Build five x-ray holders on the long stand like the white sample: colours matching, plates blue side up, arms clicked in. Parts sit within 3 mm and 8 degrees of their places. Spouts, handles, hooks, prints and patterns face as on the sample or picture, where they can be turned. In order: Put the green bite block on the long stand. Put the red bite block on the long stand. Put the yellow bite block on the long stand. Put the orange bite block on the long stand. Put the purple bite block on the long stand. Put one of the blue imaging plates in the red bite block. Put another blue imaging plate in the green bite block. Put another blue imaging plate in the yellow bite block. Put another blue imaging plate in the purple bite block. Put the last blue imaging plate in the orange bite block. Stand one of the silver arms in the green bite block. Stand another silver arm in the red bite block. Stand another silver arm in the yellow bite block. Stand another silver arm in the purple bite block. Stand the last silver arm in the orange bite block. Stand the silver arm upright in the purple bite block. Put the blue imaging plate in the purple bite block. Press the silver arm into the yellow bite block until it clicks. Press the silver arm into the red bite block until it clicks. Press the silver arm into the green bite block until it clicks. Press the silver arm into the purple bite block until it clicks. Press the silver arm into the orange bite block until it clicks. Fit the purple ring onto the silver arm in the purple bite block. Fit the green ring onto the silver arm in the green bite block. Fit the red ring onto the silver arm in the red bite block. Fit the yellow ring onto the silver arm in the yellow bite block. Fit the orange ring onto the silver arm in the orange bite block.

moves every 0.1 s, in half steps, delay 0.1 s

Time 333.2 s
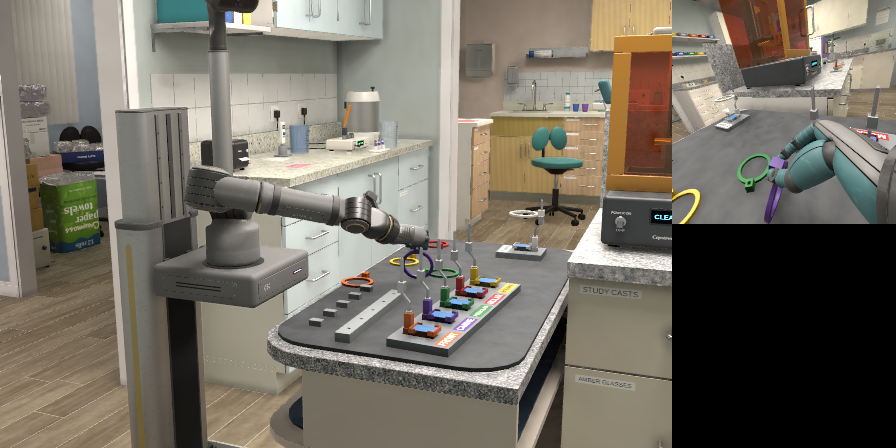C511 R544601667520559578597500475004t513527604i514548605m506538553e433559630

R492510464486500504500
R491510462486500504500t501508498
R492514464486500504500e493492502
R492518466484500503500i501492497e497496501
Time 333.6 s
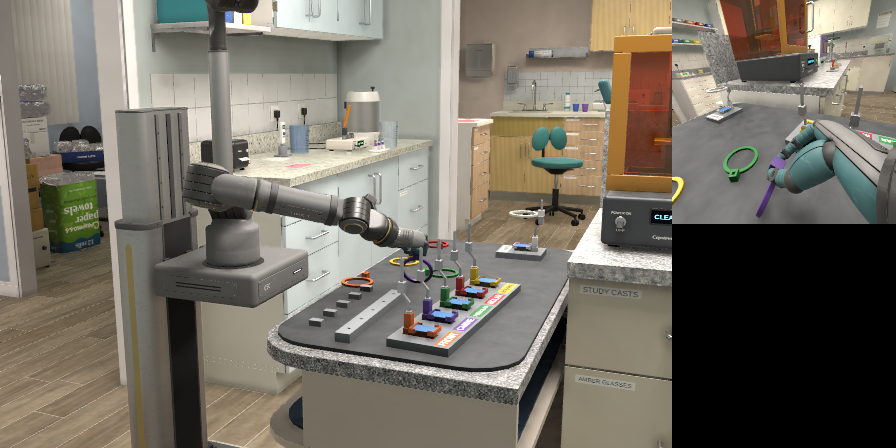C511 R543603660519566573597500475004t513527604i513549605m506538553e431557630

R494520471484500505500
R493522475484500505500i501493498
R496522478486500504500
R496524478486500504500
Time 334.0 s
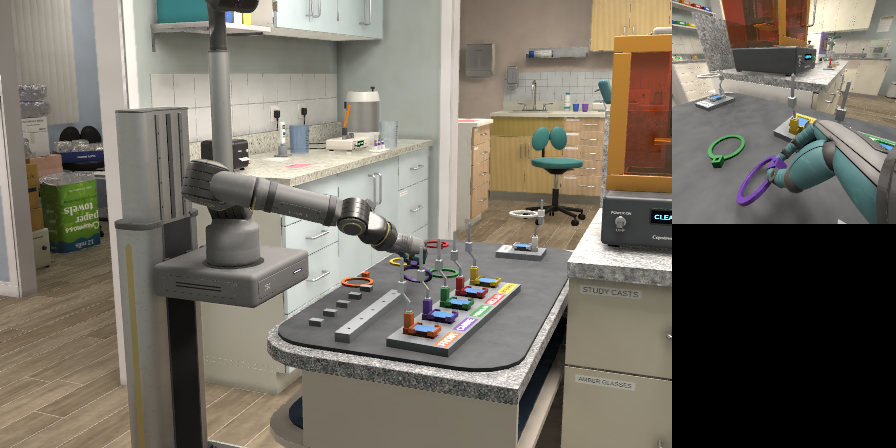C511 R542607655517573566597500475004t514527604i513549605m506538553e432556631

R496526480486500504500
R495526484486500504500
R497524489487500502500
R499520491489500503500
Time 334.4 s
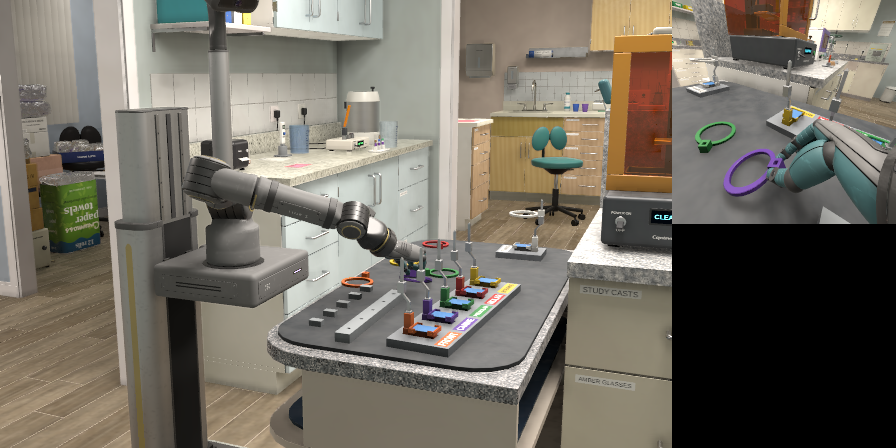C511 R541612652516578560597500475004t514527604i513549606m506538553e432554631

R500518494491500503500
R498518493491500503500
R500518494491500501500
R499516496491500501500
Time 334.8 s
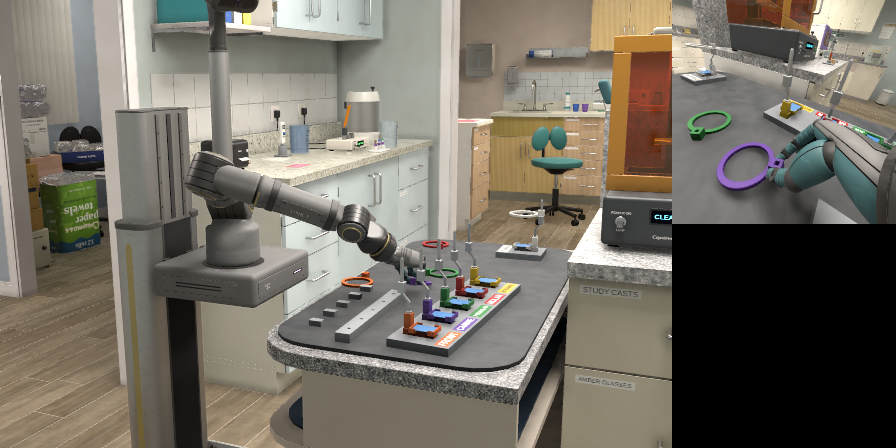C511 R541615651514582555597500475004t514527604i513549606m506538553e434552632

R499518496493500502500
R499516497493500502500
R501512498
hold
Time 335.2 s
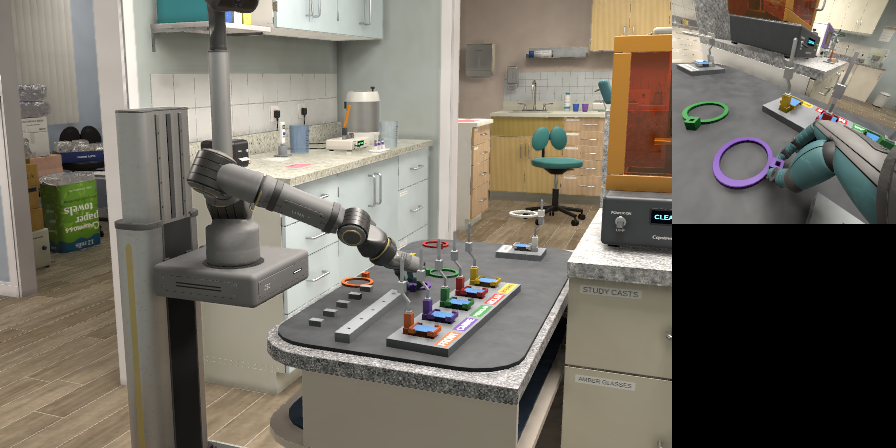C511 R540618650514584552597500475004t513527604i513549606m506538553e435551632

hold
hold
hold
hold
R502500501
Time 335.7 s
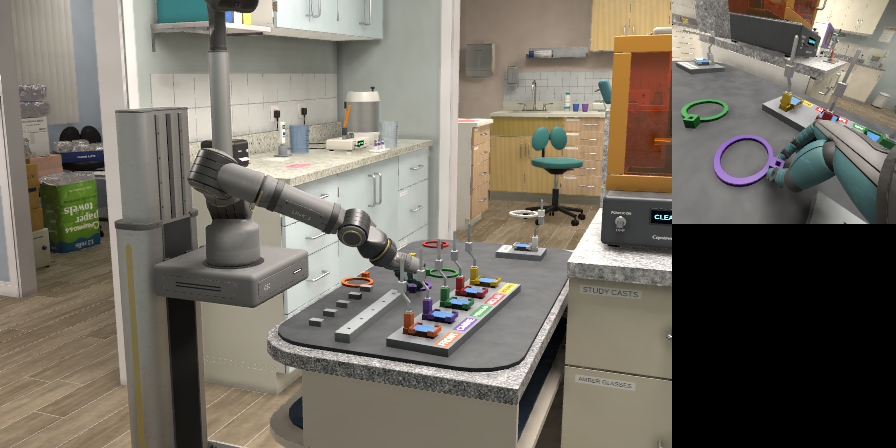C511 R541618650514585552597500475004t514527604i513549606m506538553e435551632

R502502501
Rt499507498
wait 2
Rt500504499i501496499
Rt501500500i500499500
Rt500499500i500501500
Rt500498500i500502500
Rt500498500i500502500
Rt500497500i500503500
Rt499494500i499508500m500500502
Rt499496500m500499506
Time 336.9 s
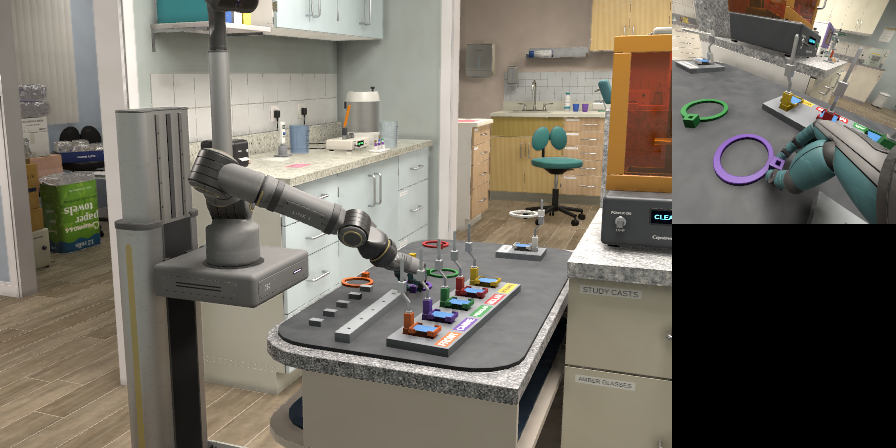C511 R541619650514585552597500475009t514524604i513552606m506538553e436551632

Rm500500505
Ri500502500m500500503
Rm500499503
Rm499499503
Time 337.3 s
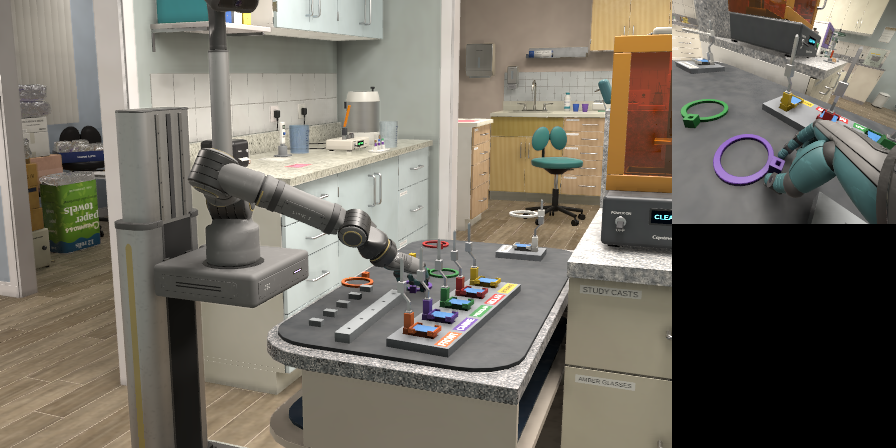C511 R541619650514585552597500475015t513520604i513559606m506537558e436551632

R500498500495500503500
R500496500488500505500m500500502
R501494503477498505500
R503494505468498509500m500501502
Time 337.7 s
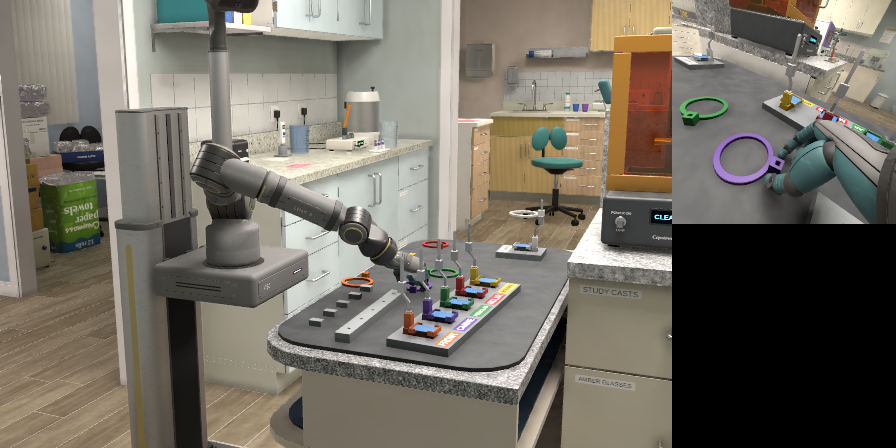C511 R541618650512588546597500475015t513520604i513559606m505536561e437547634

R501496504461496511500
R500498506459496510500
R501500504462496509500
R501500503470498507500
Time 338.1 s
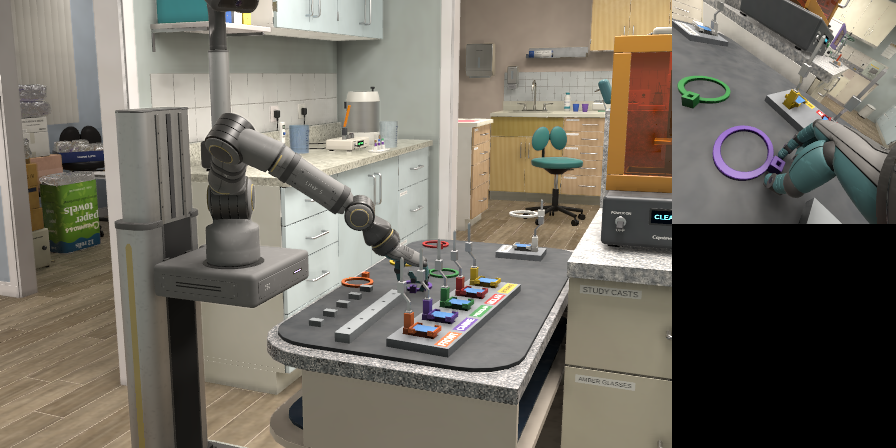C511 R540618650506596526597500477015t513520604i513559606m505537562e444535642

R502498501480498504500
hold
hold
R500500500
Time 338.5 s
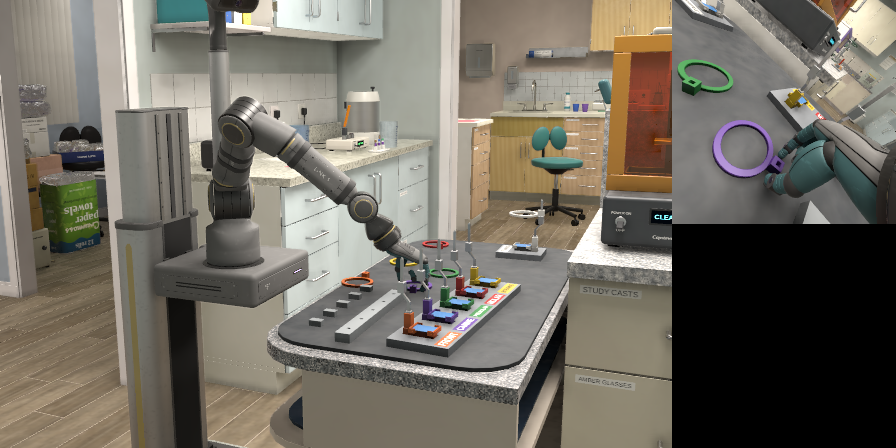C511 R540618650503599515598500478015t513520604i513559606m505537563e449527651

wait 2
Rt500505500i500493500
hold
Rt500505500i500493499
Rt500504500i501493499
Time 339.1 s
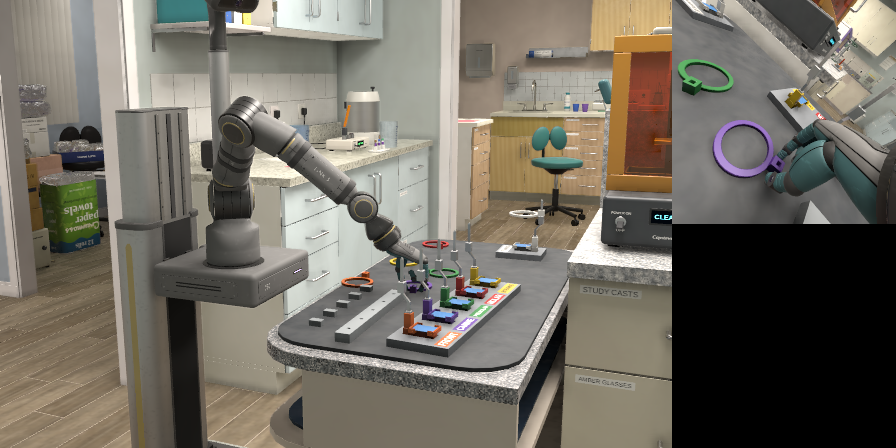C511 R540618650503599515598500478009t513524605i513553606m505537563e449527651

Rt500504500
Rt500504500
Rt500503499
Rt501508497i501493497m500500498
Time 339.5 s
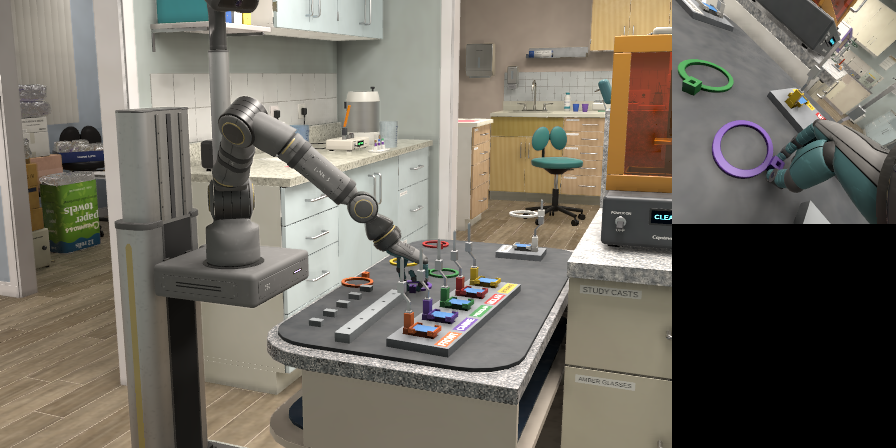C511 R540618650503599515598500478005t513526605i514550606m505537563e449527651

Rt501512495i502488495m500500497
Rt501513496i502487495
R501492498500502500500m500500497
R499478497m500500497
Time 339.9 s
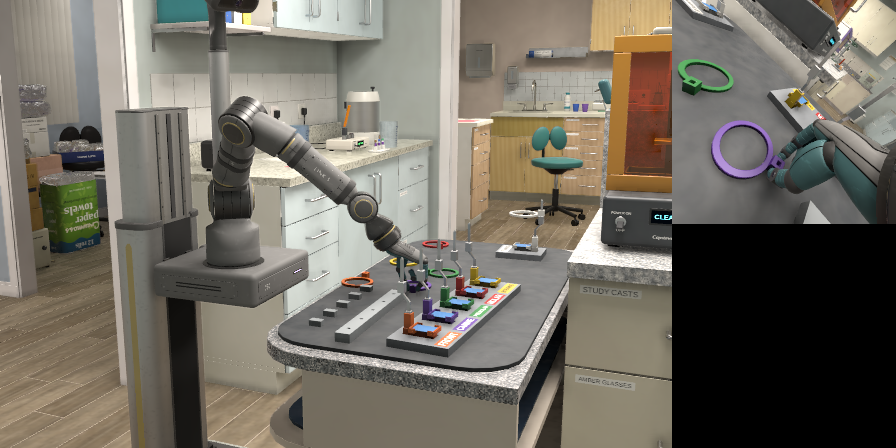C511 R540618650503599515598500478003t513527604i514549605m505537560e449526651

R494466494498510499500
R487460488496520499500m500500497
R481458481494532498500
R476454476494540500500
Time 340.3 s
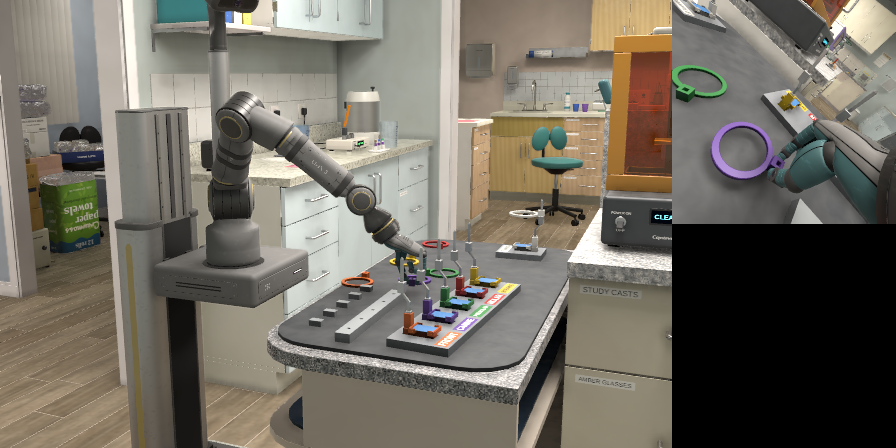C511 R539613649505599513595499470003t513527604i514549605m505537557e447520659

R474450471494544500500m500500498
R474446469494546498500
R476442469494546498500
R478440470496546499500t502512496m500500498
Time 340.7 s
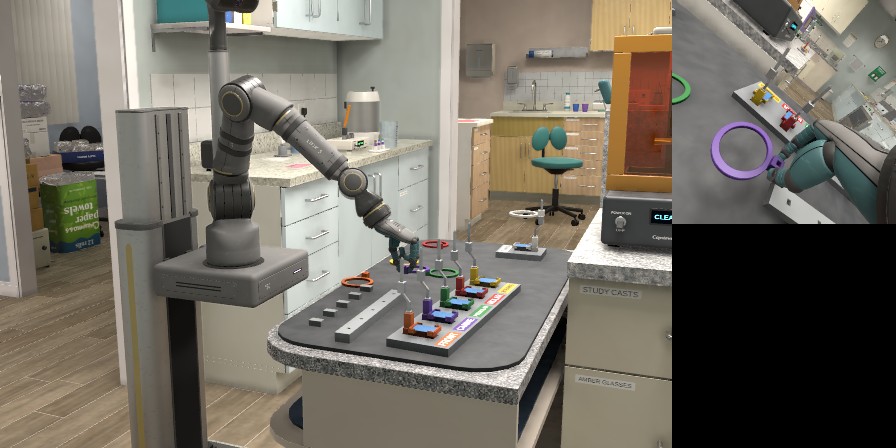C511 R535604643509599507584497445003t513527604i514549605m505537555e447512675

R481438469499546497500
R483436467501546496500
R486434466501546496500
R490432465501546496500
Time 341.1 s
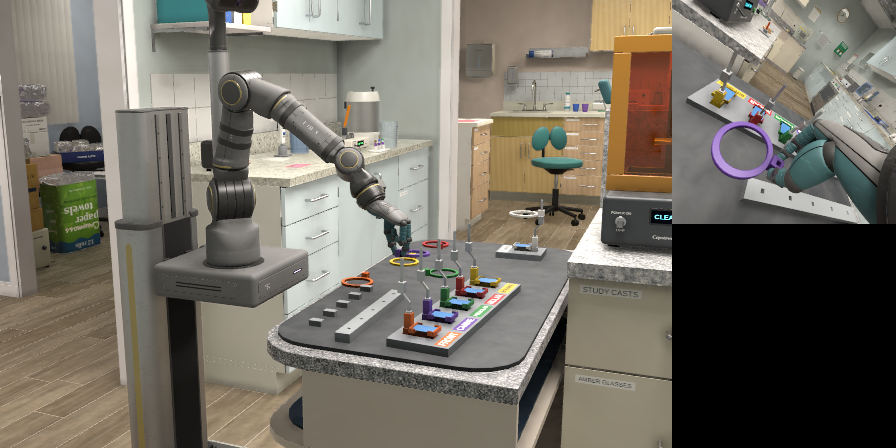C511 R531592638512599504564495424003t513528604i514549605m505537553e444510685

R492432464504546495500
R496434461504546493500
R498438460505546491500
R503440457503544490500
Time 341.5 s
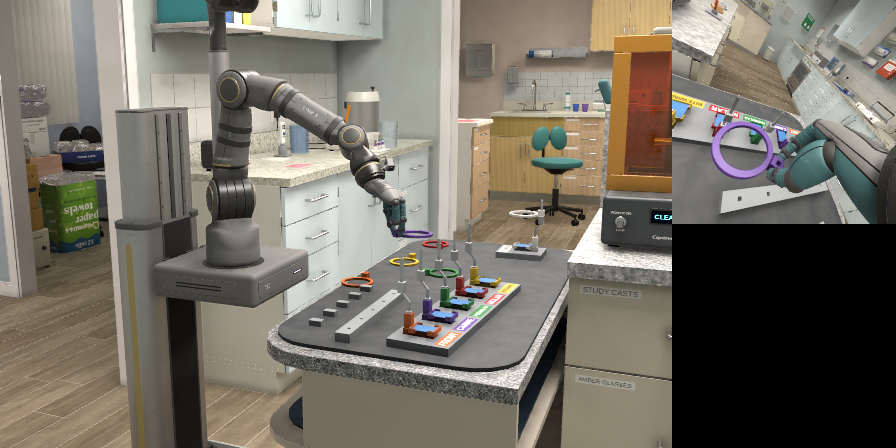C511 R530580631517599502540495408003t513528604i514549605m505537553e443510687

R507446452505544491500
R511454447504546493500
R512464443504546495500e526516445
R515474438501546496500
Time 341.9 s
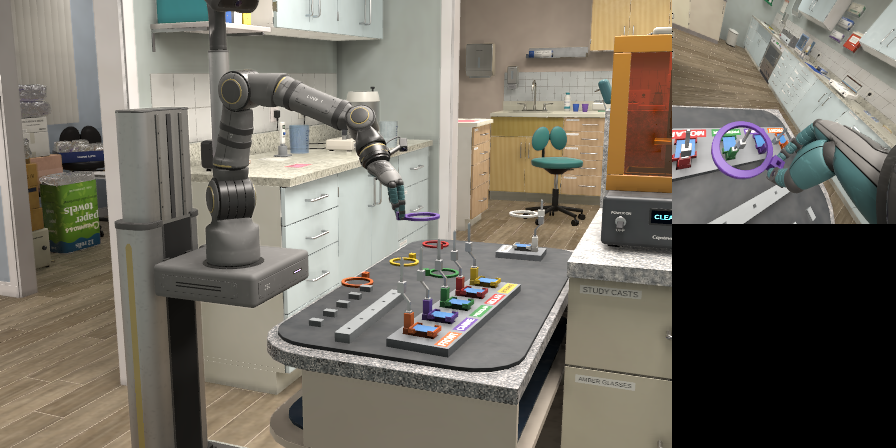C511 R531571622522597499512497401003t513528604i514549605m505537553e447511681

R517482432503546499500
R520494429504546501500
R521504427503546505500
R522514423504546508500
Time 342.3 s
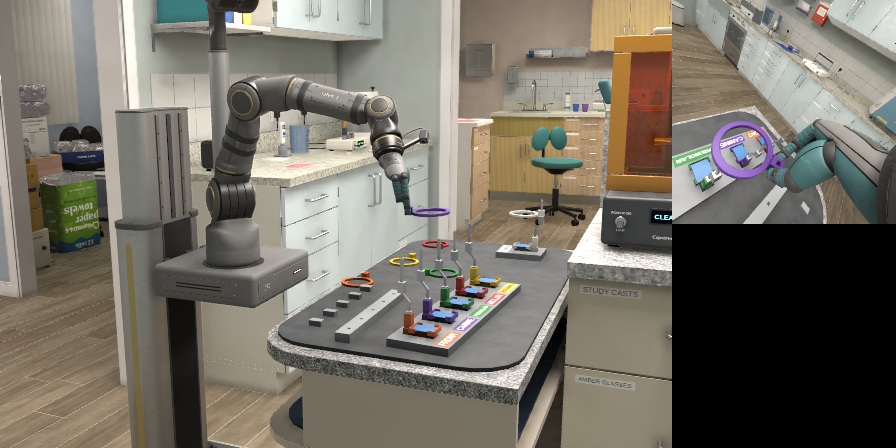C511 R534568612522597496486499401003t513528604i514549605m505537553e453516671

R522522425504544508500
R520528429504540508500
R513534445503530505500
R508540469
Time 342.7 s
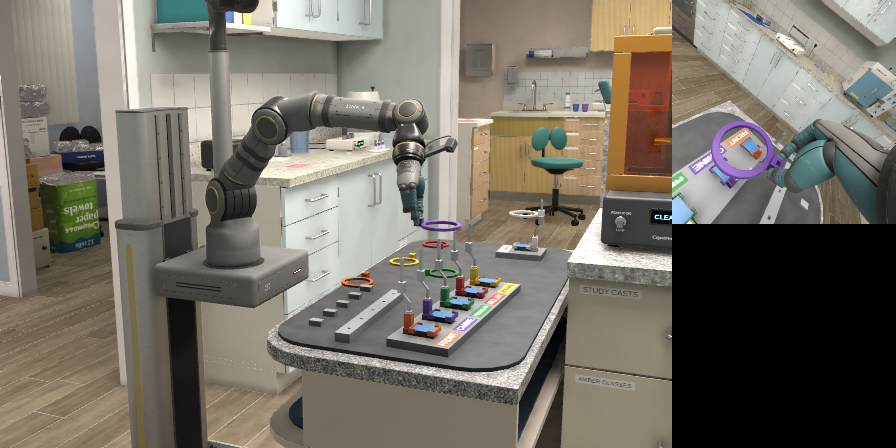C511 R538572597515599493457500410003t513528604i514549605m505537553e471532659

R502536486500506500500
R499520496
hold
hold
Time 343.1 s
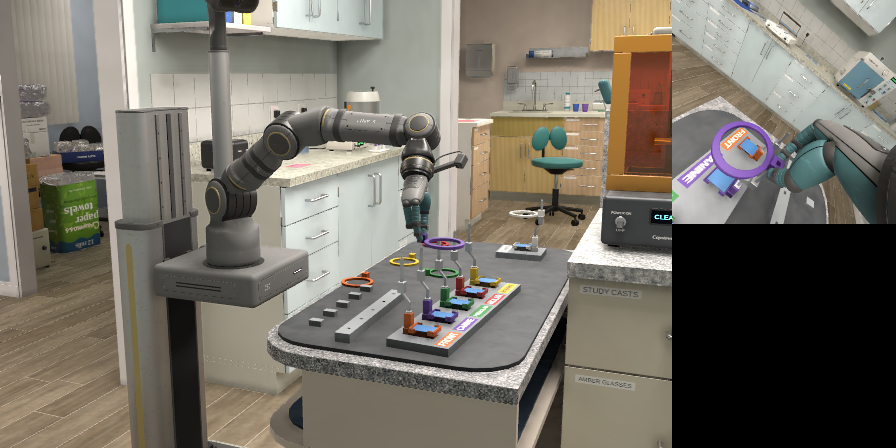C511 R539578594514599493453500412003t513528604i514549605m505537553e472534658

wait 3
R500498500
hold
hold
R499502502498502499500
R499508504494504498500
R499514504
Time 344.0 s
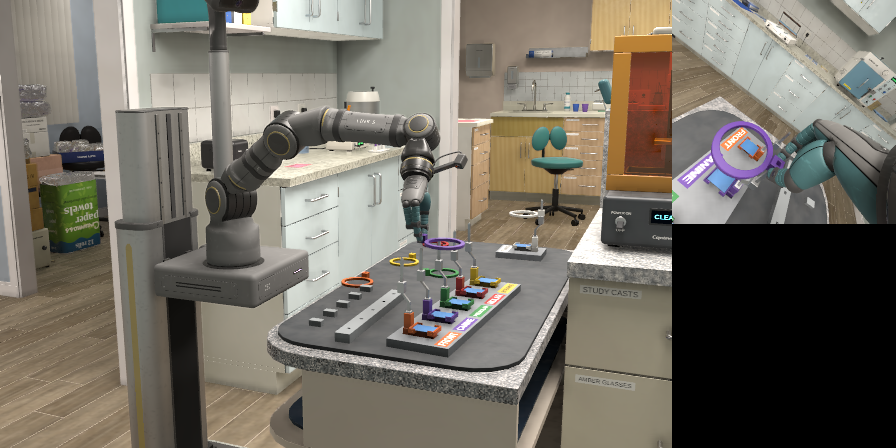C511 R539578594514599492452500412003t513528604i514549605m505537553e472534658

R499518502
R500518500
R500518500
R498514499
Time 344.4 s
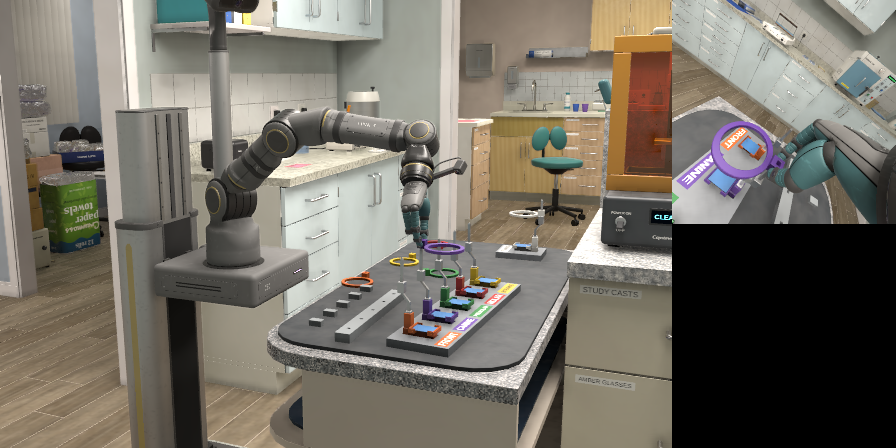C511 R539581595515598490451498413003t513528604i514549605m505537553e472533659

hold
R501508498
hold
hold
R500514500501500498500t502514495i502486494
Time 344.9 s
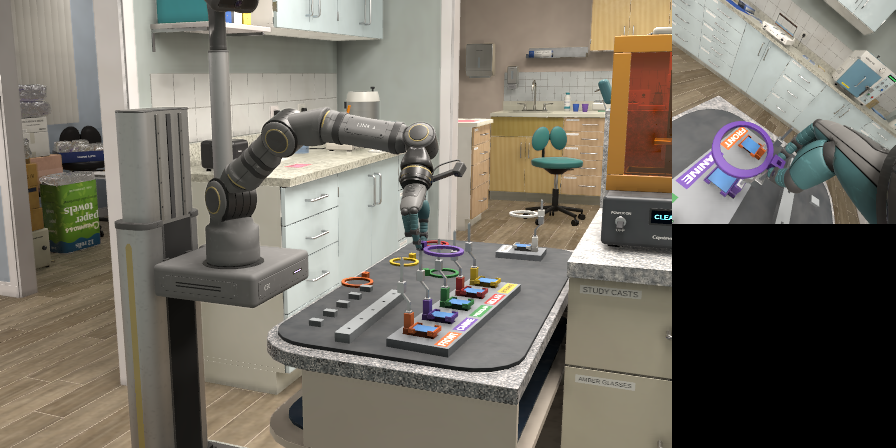C511 R538581595515598490451498413003t513528604i514549605m505537553e472533659

R500520500t502516494i502483493
Rt502517494i503483493m500501500
hold
hold
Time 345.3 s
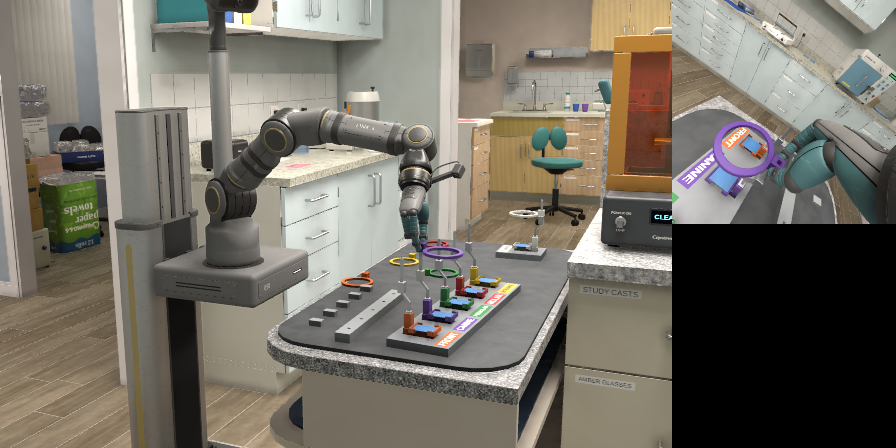C511 R538582595516598489451499413002t514528604i514549605m505538553e471533659

R503514499500498500500t502523490i502477488
R503516499500496500500t504525489i501475487
R503520499501496498500i501475486
R503520499501496498500
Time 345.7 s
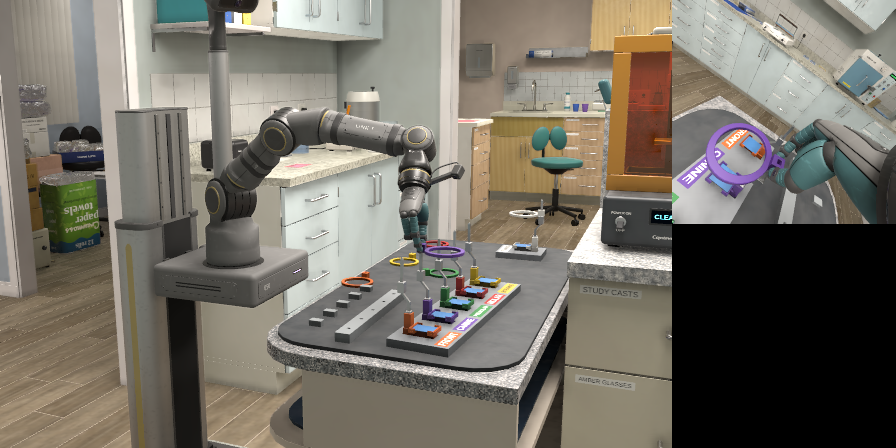C511 R538583595517598489452498412002t512528604i514548605m505538553e470532659

hold
R503514499
hold
hold
R503518499502502501500
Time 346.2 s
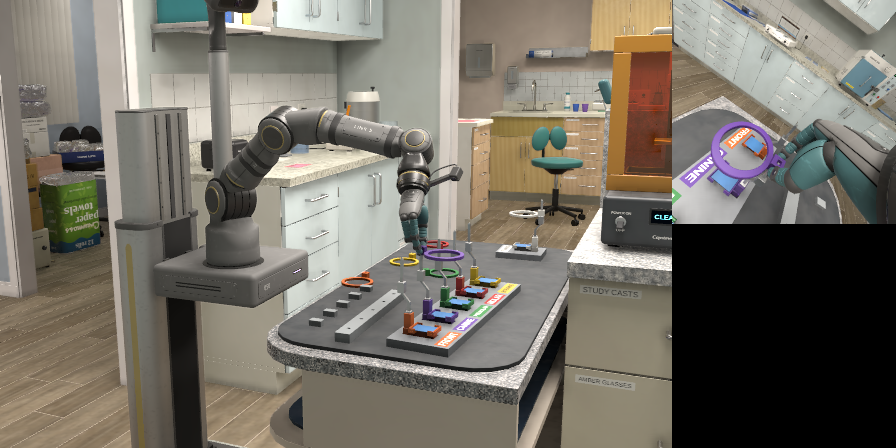C511 R538584595518598489454499411002t514528604i514548605m505538553e470532659

R503524499502504501500
R503532499
R502536501
R502530501
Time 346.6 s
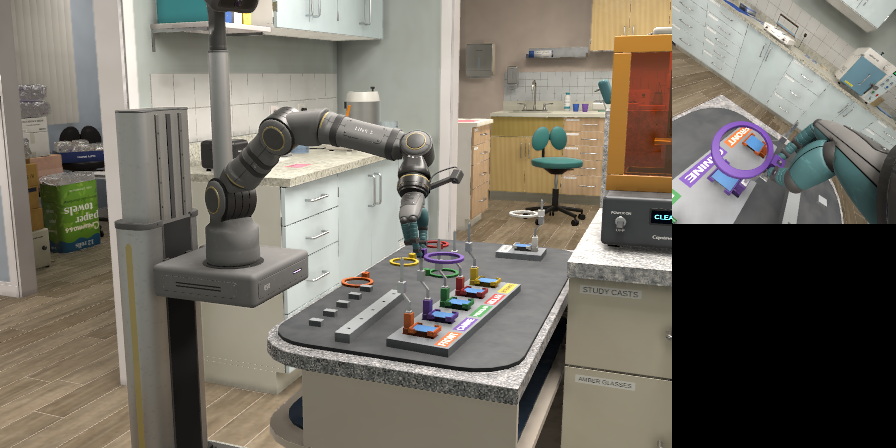C511 R538586595518598489452499412002t514528604i514548604m505538553e470532658

hold
hold
hold
R503522499
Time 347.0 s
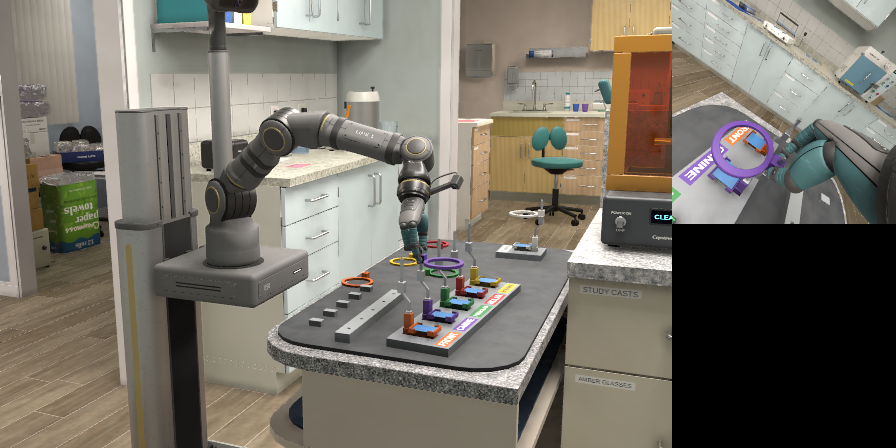C511 R538588595518598489452499412002t514528604i514548604m505538553e470533658

R503532499504500501500e502512488
R503536499
R503534499
R503526499
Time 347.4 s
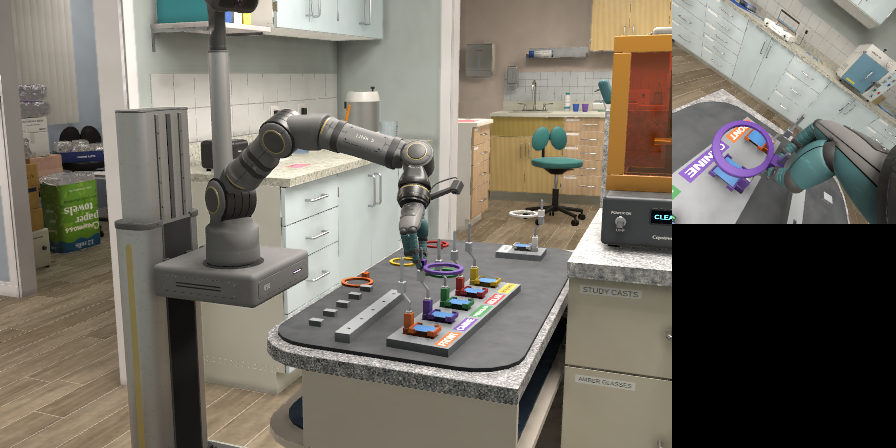C511 R538591595518598490452500412002t514528604i514548604m505538553e470534657

hold
Ri504476488
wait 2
R502508501
R502502501
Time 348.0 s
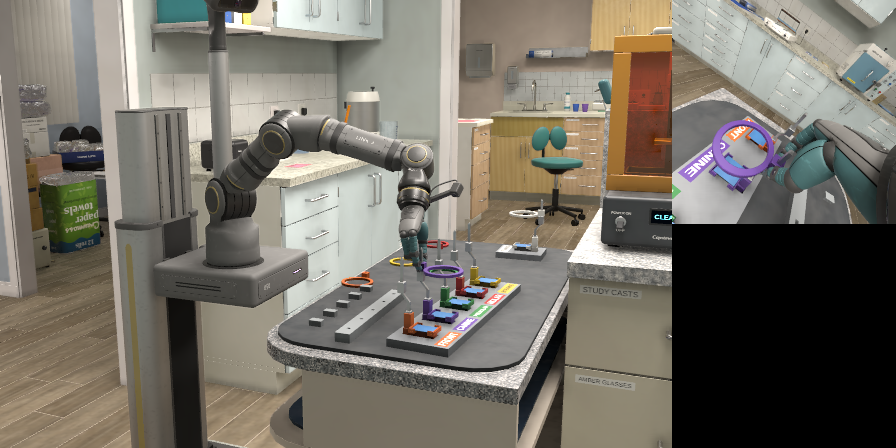C511 R538592595518598490452500412002t514528604i514548605m505538553e470534657

R502502501
R503502499
hold
hold
hold
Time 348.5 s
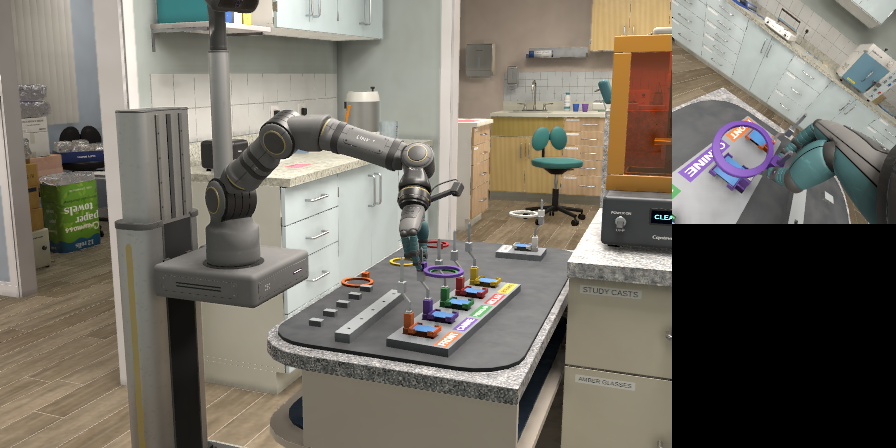C511 R538591594518598490452500412004t514527604i514549605m505538553e470534657

Rt501513496i502487495
Rt500501500i500499500
Rt500499500i500501500
Rt500499500i500502500
Rt500498500i500502500
Rt500498500i500502500
Rt500493500i499507500m500498503
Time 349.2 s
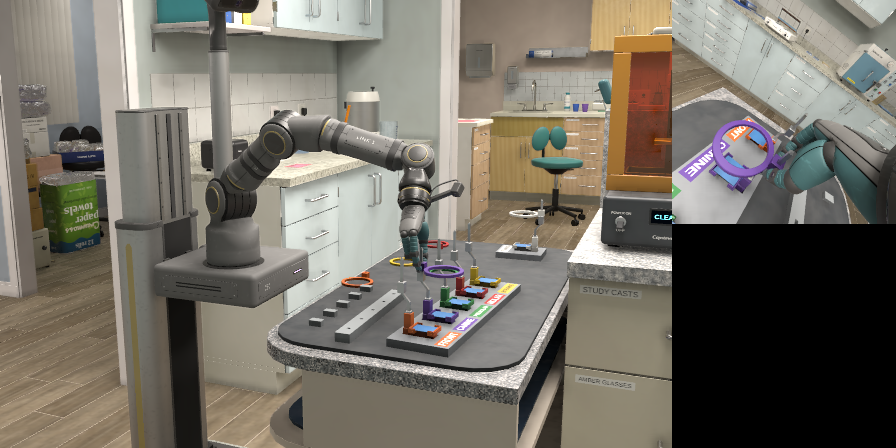C511 R538592594518598490452500412007t514525604i514552605m505538553e471534657

Rt499495500m500499503
Rm500498506
Rm500499506
R500498500m500500505
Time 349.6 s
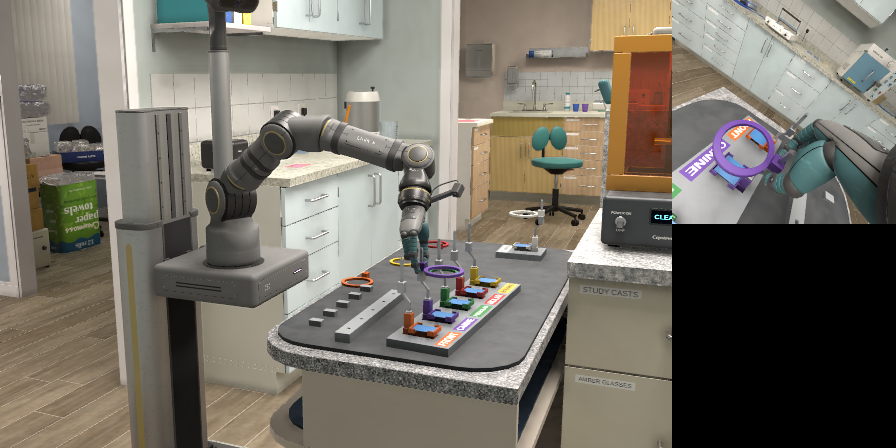C511 R539592594518598491452500412014t513520604i513558605m505536558e471534657

R500494500m500500502
Rm500500502
Rm500500502
R500498500
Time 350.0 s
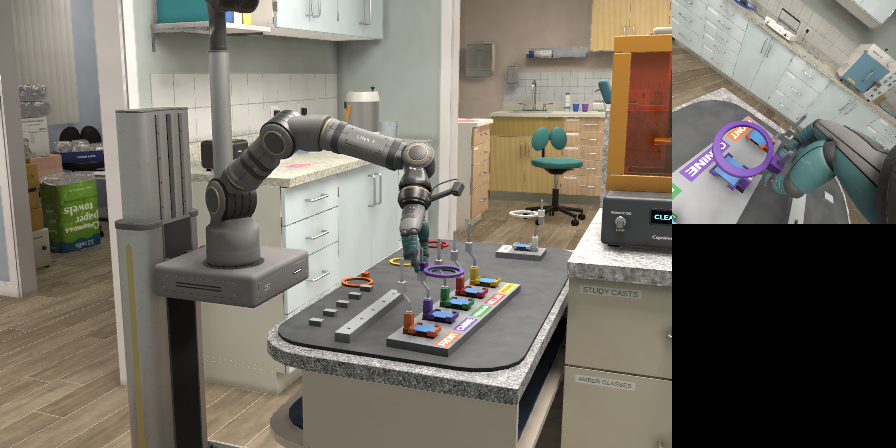C511 R539591595518598491452500412014t513520604i513558605m505536562e471534657

Rm500501501
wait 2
R500496500
R500482500e501484498
R500464500e500466500
R498448499e500452500
